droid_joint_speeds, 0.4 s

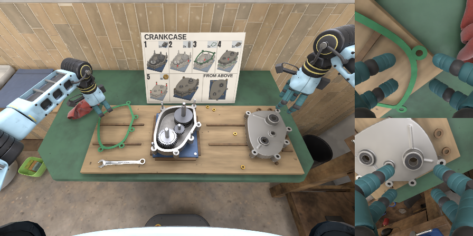R joints 57 61 -49 90 -105 101 -127, 497 -381 169, 0 0 -100, 86 -51 0, 48, tips 19 -32 131, 19 32 131, -19 32 131, -19 -32 131. L joints 55 42 -57 68 -117 87 61, 557 324 40, 0 0 -100, 74 67 0, 39, tips 19 28 112, 19 -27 112, -19 -27 112, -19 27 112. Torso joints 787. Base. Head 0 55. Camera 126 0 606, 57 0 -82, 0 -100 0

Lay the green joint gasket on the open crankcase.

[0.00, 0.00, 0.00, 0.00, 0.00, 0.00, 0.00, 0.57, 0.000, 0.000, 0.000, 0.000, 0.000, 0.000, 0.000, 0.000, 0.000, 0.000, 0.000, 0.000, -0.05, -0.04, -0.02, -0.08, -0.03, -0.09, 0.00, 0.65, 0.000, 0.000, 0.000, 0.000, 0.000, 0.000, 0.000, 0.000, 0.000, 0.000, 0.000, 0.000, 0.000, 0.000, 0.000, 0.000, 0.00, 0.00]
